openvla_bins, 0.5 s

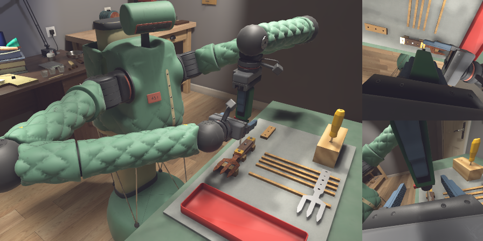R 198 -5 918, 59 -24 77, 80 29 -53, 90. L 206 -50 892, 1 87 49, -60 39 -70, 42. Camera 625, 0 -87 -49

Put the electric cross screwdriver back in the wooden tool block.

119 133 117 128 128 129 209 138 123 137 128 128 128 74
